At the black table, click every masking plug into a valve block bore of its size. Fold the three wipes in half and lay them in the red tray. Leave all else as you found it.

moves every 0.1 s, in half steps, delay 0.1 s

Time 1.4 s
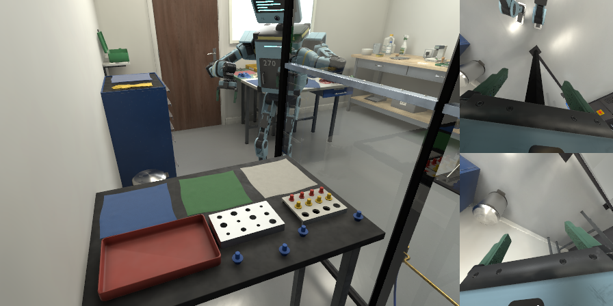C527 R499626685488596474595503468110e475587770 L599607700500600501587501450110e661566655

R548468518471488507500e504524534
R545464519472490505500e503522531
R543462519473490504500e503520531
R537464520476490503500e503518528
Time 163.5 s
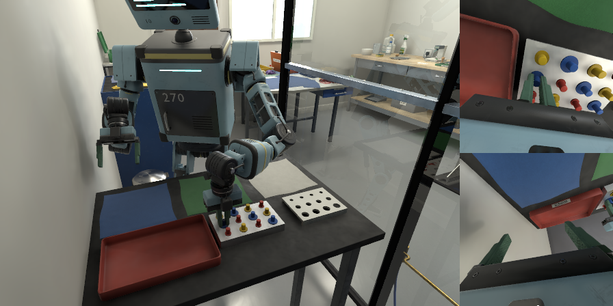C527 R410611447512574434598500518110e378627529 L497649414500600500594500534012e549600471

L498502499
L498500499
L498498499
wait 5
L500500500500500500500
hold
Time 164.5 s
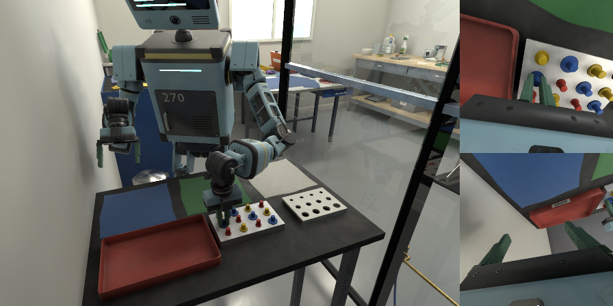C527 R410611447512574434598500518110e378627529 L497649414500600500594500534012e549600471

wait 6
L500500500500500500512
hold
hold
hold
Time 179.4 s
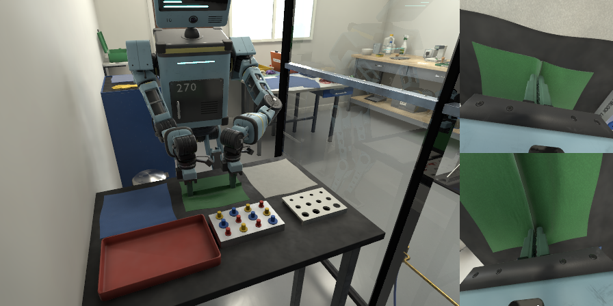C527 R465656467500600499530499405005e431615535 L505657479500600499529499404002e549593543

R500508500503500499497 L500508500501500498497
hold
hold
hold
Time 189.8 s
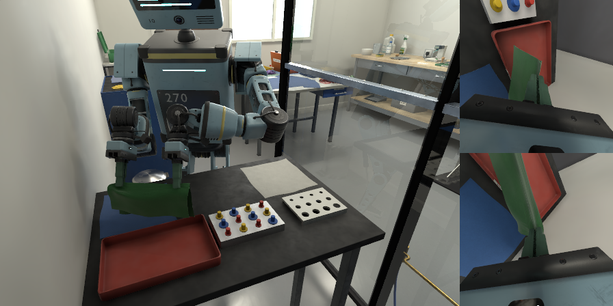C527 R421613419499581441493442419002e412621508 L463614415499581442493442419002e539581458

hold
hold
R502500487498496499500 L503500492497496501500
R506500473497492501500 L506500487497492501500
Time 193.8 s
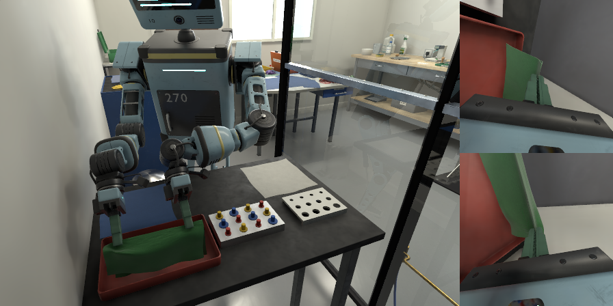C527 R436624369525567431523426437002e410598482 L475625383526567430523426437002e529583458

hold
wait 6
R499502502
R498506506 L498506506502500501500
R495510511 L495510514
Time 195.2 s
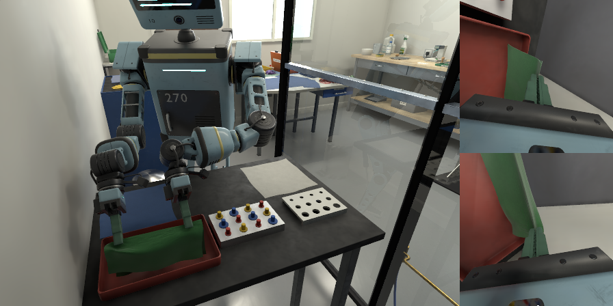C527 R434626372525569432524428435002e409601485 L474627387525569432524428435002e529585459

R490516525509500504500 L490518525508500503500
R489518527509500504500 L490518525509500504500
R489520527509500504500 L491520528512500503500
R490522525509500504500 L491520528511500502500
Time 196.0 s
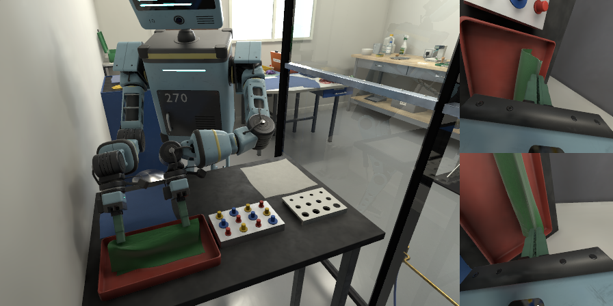C527 R430635383521579443527439426002e407607489 L470636398521579443527439425002e529588461

R492528523511500505500 L492526523512500503500
R492526523512500503500 L492524523511500505500
R493524522512500503500 L493526522511500505500
R494526520511500505500 L493526522512500503500
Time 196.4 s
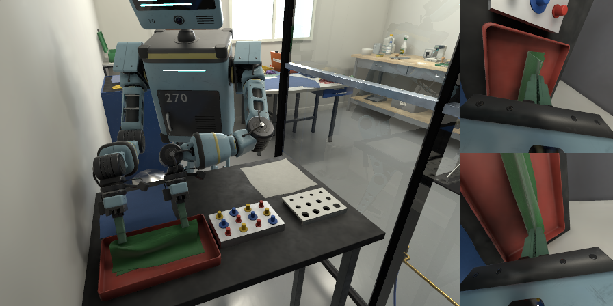C527 R429640387519584449529445421002e406609491 L468641402519584449529446421002e528591462

R494526520511500505500 L494526520512500503500
R493524517511500505500 L495524518511500505500
R493524517512500503500 L494524515509500504500
R494522515511500502500 L494524515511500502500
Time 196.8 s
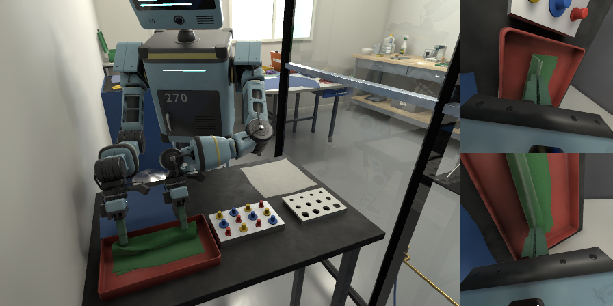C527 R427646392516589457531454417002e406609491 L466647407515589457531455416002e528594464

R495522514509500504500 L495522514509500504500
R497522512509500504500 L497520512508500503500
R498518511508500503500 L498518511508500503500
R497514508506500502500 L496516509508500503500
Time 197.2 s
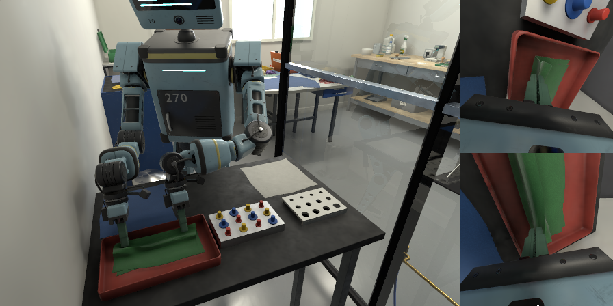C527 R426651395514592463532461414002e406609491 L465651410513592463532461414002e527595465

R498510506
R499504502502500501500
L500500500
hold
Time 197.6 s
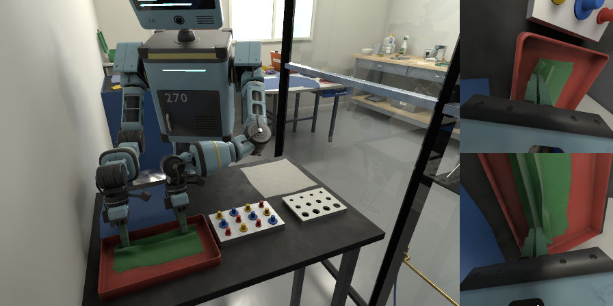C527 R425653396513593466532464412002e406609491 L465654411512593466532464412002e526596466

hold
R501488496496500499500 L502490497497500498500
R503476492492500497500 L504478491494498498500
R503470488492500497500 L505470486492498497500
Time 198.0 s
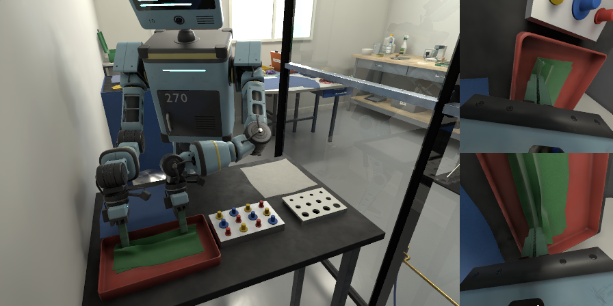C527 R426651396513592464532462413002e406609491 L465652411513593465532462413002e527596465

R505470486491500496500 L506468485491500496500
R506466485488500497500 L506466485489500495500e505482489
R506466485488500497500 L507464483487500494500e506480487
R507462483488500497500 L508464481487500494500
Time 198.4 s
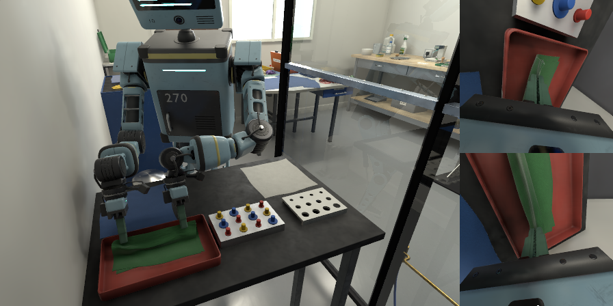C527 R427644393516589457531454416002e406609491 L466645407516589458531455416002e527593464

R508462481488500497500 L508464481488500497500
R507460478486500495500 L507460478486500495500
R507460476486500495500 L508460477486500495500
R507458476486500495500 L510458475486500495500
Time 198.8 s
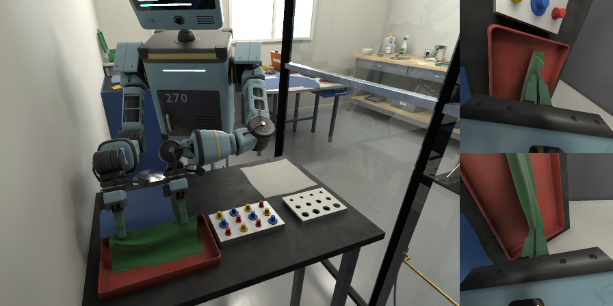C527 R428637389518585450529447420002e406609491 L468638404518585451529447420002e529590461

R508456474486500495500 L510458475486498495500
R508456474485500494500 L510458475486498493500
R508458474485500494500 L510458475486500493500
R509460472485500494500 L512458472485500494500
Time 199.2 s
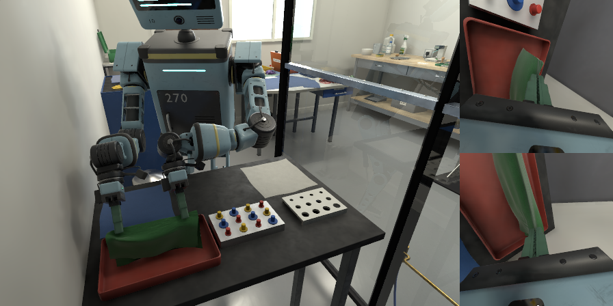C527 R430627383522577441527437427002e407607489 L470628398522578441527437427002e529586460

R512460467485500494500 L512460467485500494500
R513464463485500494500 L515464464485500494500
R513468463483500496500 L514468461485500494500
R513470460483500496500 L515470460485500494500
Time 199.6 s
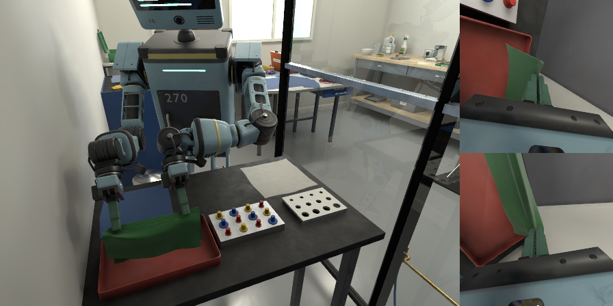C527 R433619376525569433524428435002e408604487 L473619390525570433524428435002e530582458

R513470460486500495500 L514472461485500494500
R514474459486500495500 L515476460486500495500
R515482460486502495500 L516484458487500494500
R515492460486502495500 L516494458489500495500e498488496
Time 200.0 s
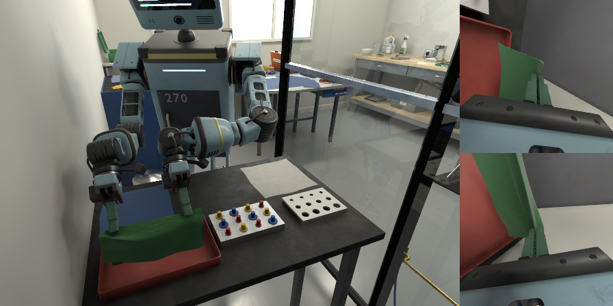C527 R436613367528561426522421443002e410599483 L476614382528561426521421443002e530579457

R514498459488500497500 L515500460491500496500e497490498
R511506462491500496500 L515506464491500496500e496496499
R510512468492500497500 L511514469492500497500
R508520477 L508520477
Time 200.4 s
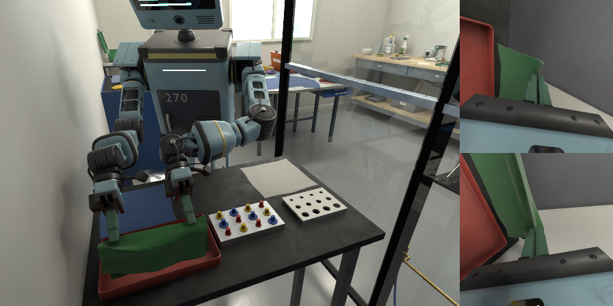C527 R439613359529554421519416449002e411592479 L479614373529555422519416449002e529577456

R506524485 L507526486497500501500
R504530491498500499500 L504532493498500499500
R502532494 L502534497
R501530496 L501530496
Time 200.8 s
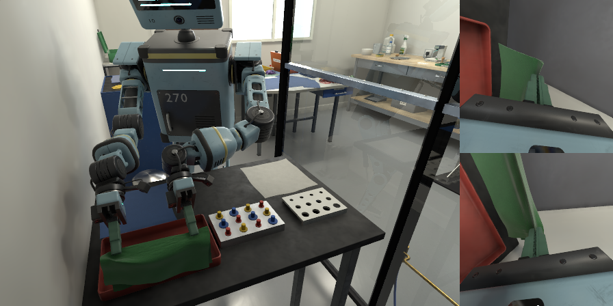C527 R441618356530553420519415450002e412588476 L480619370529553421518415450002e528579457

R501526496 L502526497
R501516498 L503516499
hold
hold
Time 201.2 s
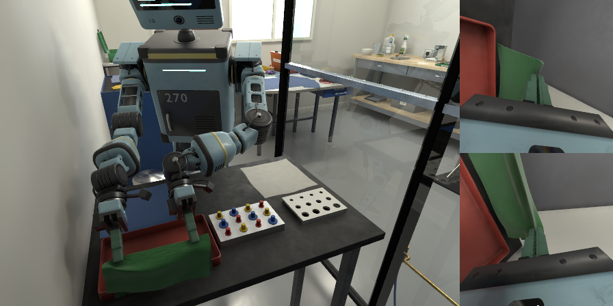C527 R441623355530553420518415451002e412585475 L480624370529553421518415450002e526582458

L500500500
hold
hold
hold
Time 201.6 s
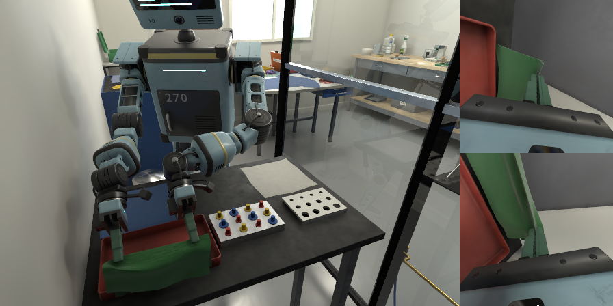C527 R441623355530553420518415451002e412585475 L480624370529553421518415450002e526582458

hold
hold
hold
hold
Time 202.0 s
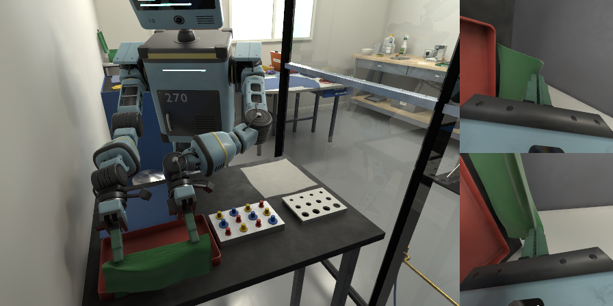C527 R441623355530553420518415451002e412585475 L480624370529553421518416450002e526582458

hold
hold
hold
hold
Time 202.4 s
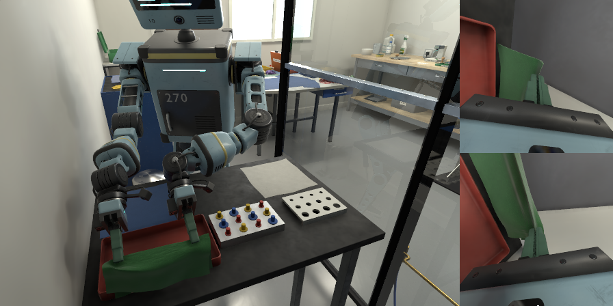C527 R441623355530553420518415451002e412585475 L480624370529553421518416450002e526582458

R496504507502500501500 L497504508502500501500
R492508516505500503500 L494506515503500502500
R490510522508500503500 L493508522506498502500
R490508522506502502500 L493508524506498502500
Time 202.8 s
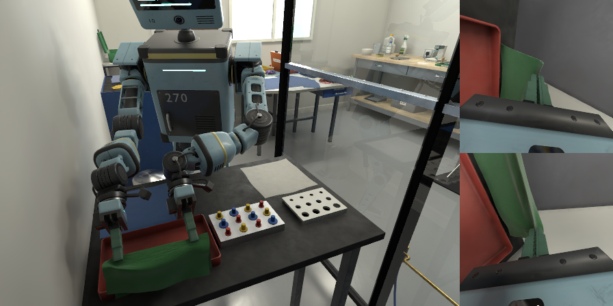C527 R440624357529555421520416449002e412588476 L480625371529555421519416449002e527582458

R489510524506502502500 L492510526506500502500
R490512525508500503500 L492512526508500503500
R490512525509500504500 L490512525508500503500
R488512525509500504500 L490512525509500504500
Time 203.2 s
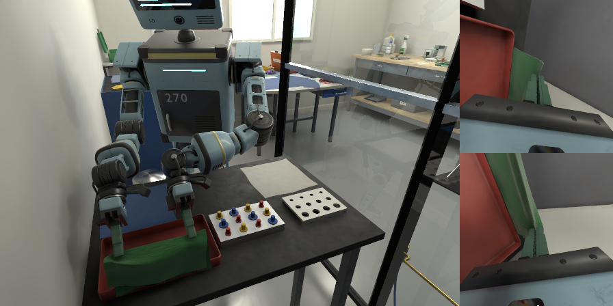C527 R438626363528560425521420444002e411595480 L477627377528560425521420444002e527584459

R488514525509500504500e489520512 L489512527509500504500
R489514527511500505500e488516511 L491512528511500505500
R489514527512502503500 L492516526512500503500
R490514525512502503500 L492516526512500503500
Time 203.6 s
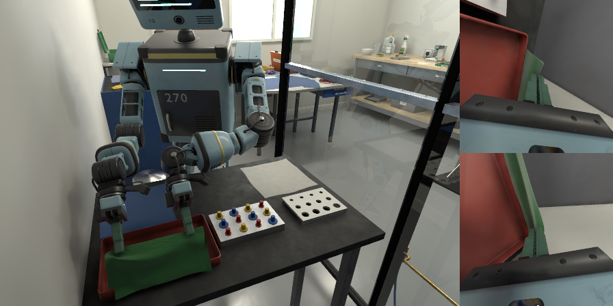C527 R436629369526566430523425438002e409599483 L475630383525566430523425438002e528585459

R492518523512500503500 L492518523512500503500
R492518523513500506500 L493516522512500503500
R491520520513500506500 L493518522514500505500e500500500
R492520519514500505500 L494520520514500505500
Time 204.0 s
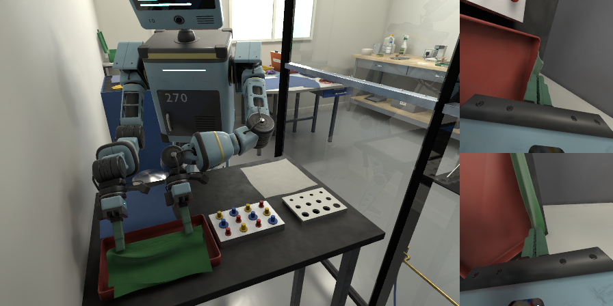C527 R434633374523573436525432431002e409601485 L473634388523573436525432431002e528587460

R493520517514500505500 L493520517513498506500
R493520517514500505500 L493522517513498506500
R493522517514500505500 L493524517514500505500
R493524517514500505500 L493524517514502505500
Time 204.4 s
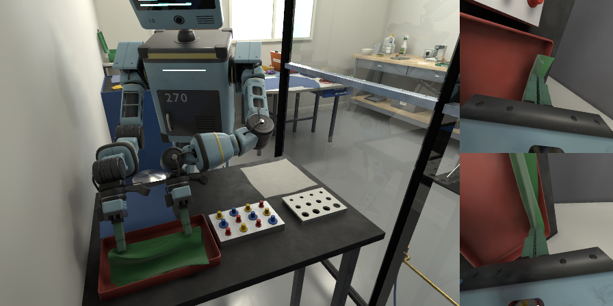C527 R432638378521580444528440425002e408601484 L472638392521580443528440425002e528588460

R493528517511500505500 L493528517512500503500
R495532518511500505500 L495532518512500503500
R494532520514500505500 L494532520512500503500
R493528522514500505500 L494528520513500506500
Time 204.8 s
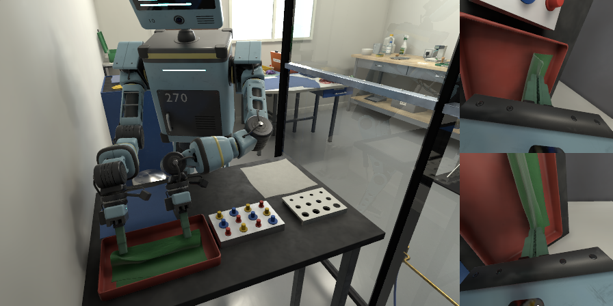C527 R431644381518585451530448420002e408601484 L471645396518585451530448420002e527590462

R492526523512500503500 L492526523511500505500
R492526526512500503500 L492526526512500503500
R490520525511500505500 L489522527512500503500
R490518525511500505500 L490516525511500505500
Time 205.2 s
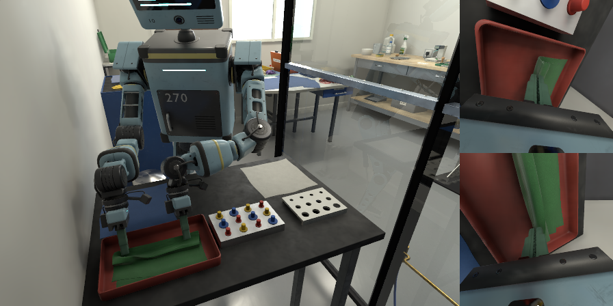C527 R429649386515590459531457416002e408602485 L469650401515590459531456416002e526592463

R492514526509500504500 L491514528509500504500
R491512528508500503500 L492512526508500503500
R489510527508500503500 L490510525508500503500
R492506523506500502500 L490506525506500502500
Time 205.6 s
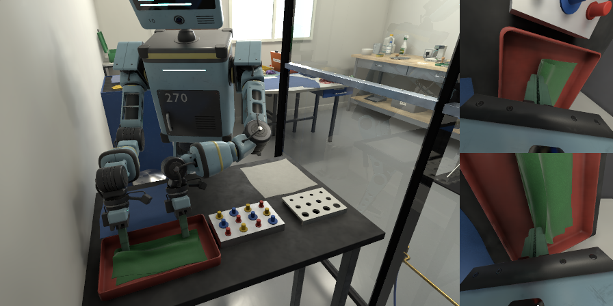C527 R427652392512593465532463413002e407604487 L467653406512593465532463413002e526594464

R493504522504500501500 L492504523504500501500
R491504520503500502500 L494504520504500501500
R495502511502500501500 L495502511
R499500504
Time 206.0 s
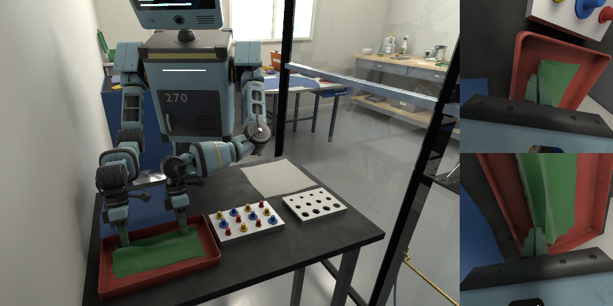C527 R425653397511594468533466412002e406608490 L465654411512594468533466412002e526596465

hold
R500500500
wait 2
R500500500500500500512 L500500500500500500512
hold
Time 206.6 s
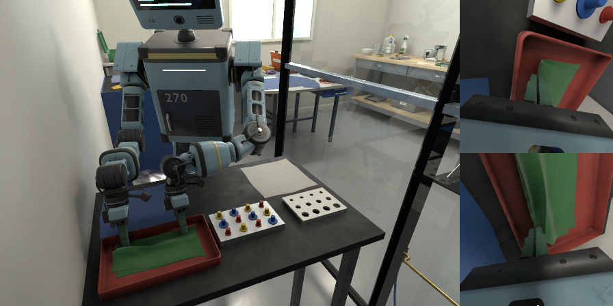C527 R425653397512594468533466412002e406608490 L465654411512594468533466412002e526596465

hold
hold
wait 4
R499488502 L499488504498500499500
R498474506498500499500 L499474509e510490492
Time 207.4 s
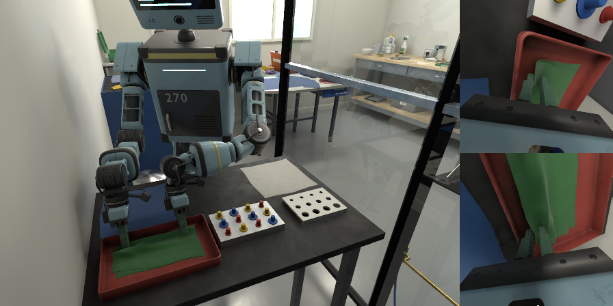C527 R425653397512594468533466412014e406608490 L465654411512594468533466412014e526596465

R497466508497500498500 L498464511496500499500e511486491
R498464511497500498530 L498462511496500499530
R497458512494500498500 L498458511494500498500
R495460514494500498500 L497460512493500496500
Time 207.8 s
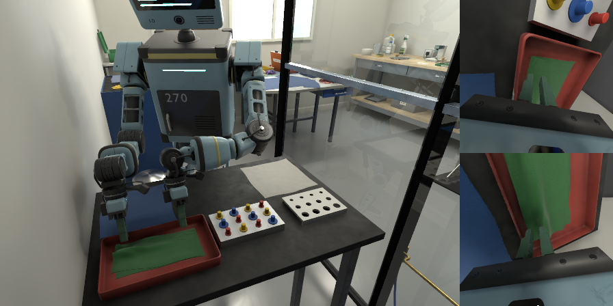C527 R425646398513593466532464413020e406610492 L464647413512593465532463413015e528594464

R495460511494500498500 L495460514493500496500
R496462509494500498500 L494460513492500497500
R496466509494500498500 L496464509494500498500
R497472508495500497500 L497472508497500498500
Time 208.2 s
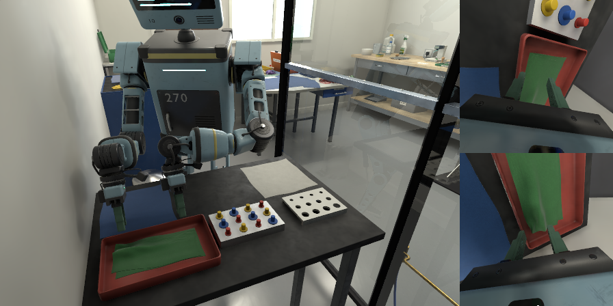C527 R424638401514591461532459414044e405612495 L463639416514591460531458415044e529592463

R498484506 L499484504
L499494502498500499500
hold
hold
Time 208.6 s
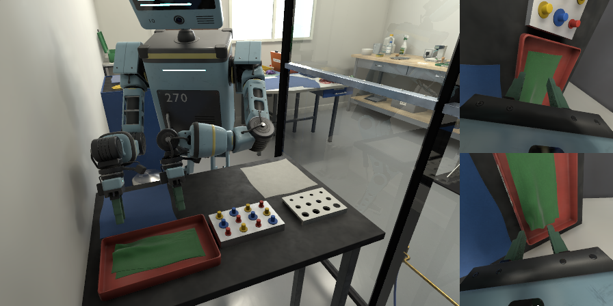C527 R423634402515590459531457415044e404613496 L463635417515590459531456416044e528591462

hold
B496499502
B485495506
B470489511
B457484516
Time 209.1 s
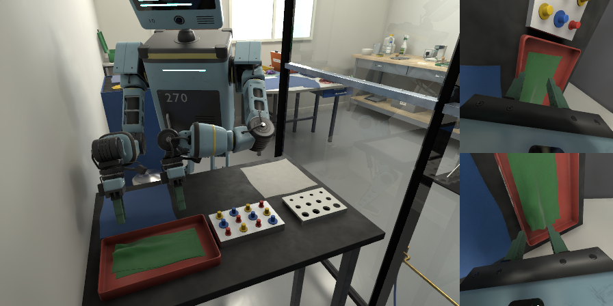C527 R424635403516590460532457415044e404613498 L464635418516590459532456416044e529591465

B450482519
B451483519
B458485516
B471489512
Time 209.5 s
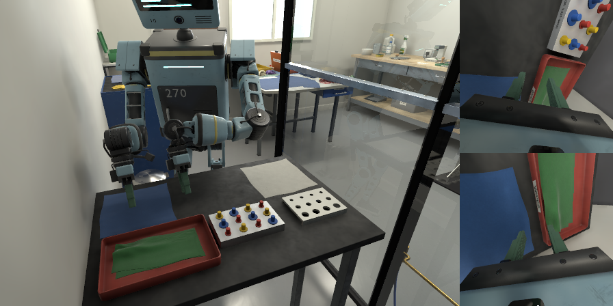C527 R426633424518590460536456417044e402613515 L465634441518590459536455418044e528591489

B486495506
R500504493
hold
hold
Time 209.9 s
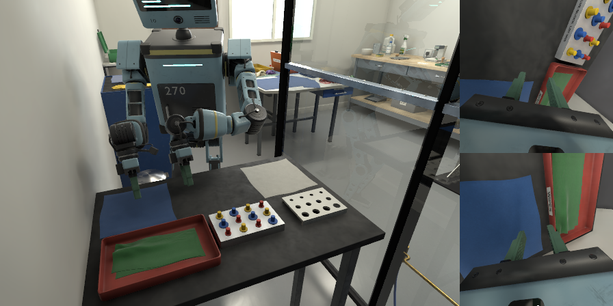C527 R427634431519590461538456418044e401613522 L465634449519589459538455419044e527591499

hold
hold
hold
hold
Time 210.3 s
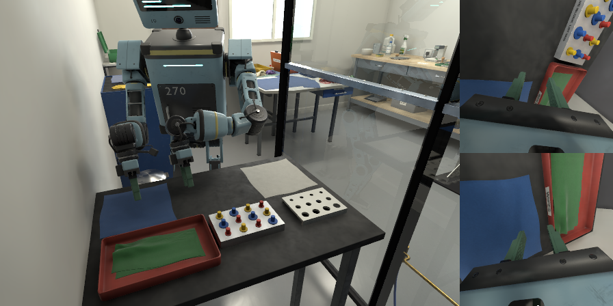C527 R427634430519590461538457418044e401613521 L466634448519590460538456419044e527591498

hold
hold
R488506507503500502500 L488506504503500502500
R478512511508502503500 L478512507508502503500
